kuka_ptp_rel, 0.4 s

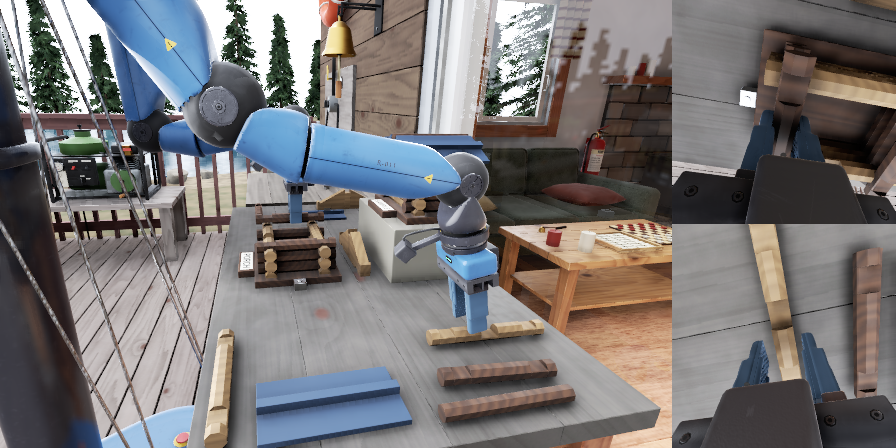R joints 4 28 52 1 -68 -3, 633 -255 45, 20 -1 -98, -2 -100 0, 36. L joints -10 -4 105 0 -101 10, 404 161 94, 0 0 -100, 0 -100 0, 22. Torso joints 794. Base. Camera 314 -715 362, 20 93 -31, 98 -21 2

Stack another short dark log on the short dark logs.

R: PTP_REL {A1 0.04, A2 1.92, A3 -7.63, A4 0.04, A5 5.71, A6 -0.11}
L: PTP_REL {A1 -0.04, A2 -0.19, A3 -2.17, A4 -0.01, A5 2.36, A6 0.04}
L: GRIP(0.1)
